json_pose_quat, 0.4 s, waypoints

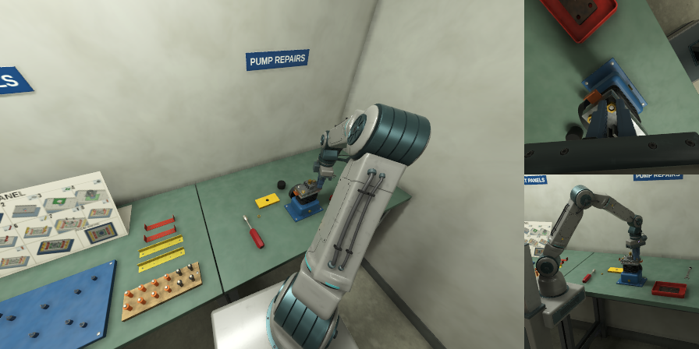R 448 -322 174, 0 0 -100, -89 46 0, 12. Base. Head -20 41. Camera 2 121 727, 71 -26 -66, -35 -94 0
{"arm": {"position": [0.448, -0.322, 0.174], "rotation": [0.000, -0.519, 0.854, 0.002], "gripper": 0.012}, "base": [0.000, 0.000, 0.000], "head": [-0.354, 0.715]}

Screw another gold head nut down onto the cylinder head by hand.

{"arm": {"rotation": [-0.002, -0.055, 0.998, 0.000], "gripper": 0.000}}
